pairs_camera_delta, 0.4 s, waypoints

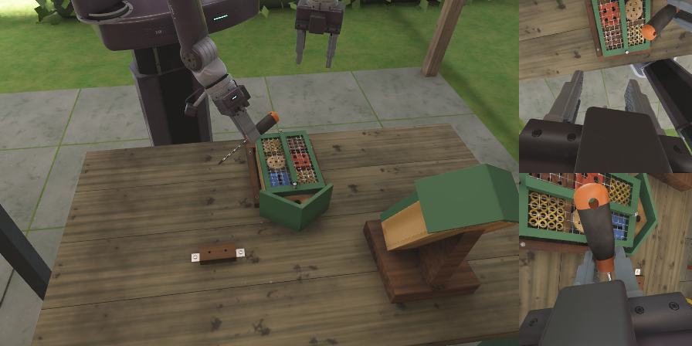R -20 -92 915, 51 77 37, 38 19 -91, 25. L 124 -259 852, -1 70 72, -97 -18 16, 56. Base. Camera 763, 0 -70 -71

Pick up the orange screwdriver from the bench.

R: position x=+69 y=-34 z=-14 rotation rx=+5.7 ry=+24.0 rz=-9.5 grip=-25 | L: position x=+0 y=+0 z=+1 rotation rx=+0.0 ry=-0.1 rz=+0.1
